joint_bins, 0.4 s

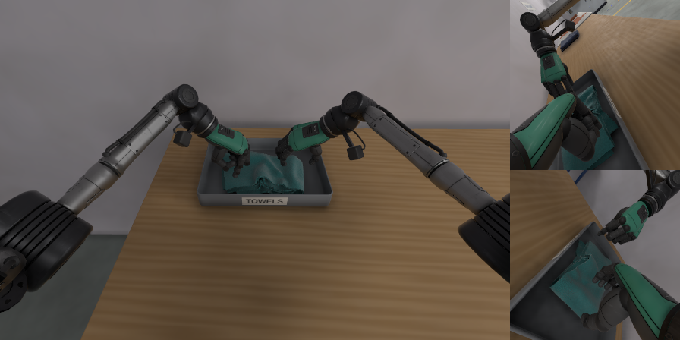R joints 68 25 -53 56 85 -67 -78, 654 -122 82, 31 -1 -95, 2 100 -1, 61, tips 15 9 124, 21 85 125, 4 85 125, -13 86 121, -28 88 110. L joints 66 15 -44 56 77 -82 -62, 595 52 92, 0 1 -100, -3 100 1, 0, tips 22 -45 80, 17 -48 125, 6 -43 74, -10 -40 66, -22 -39 59. Torso joints 259. Base. Head 0 36. Camera 135 0 519, 74 0 -67, 0 -100 0

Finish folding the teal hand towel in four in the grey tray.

127 127 130 125 130 129 124 162 128 128 128 128 128 128 128 128 128 128 128 128 128 129 128 128 128 128 128 128 128 128 0 128 128 128 128 128 128 128 128 128 128 128 128 128 128 128 128 128 128 128 128 128
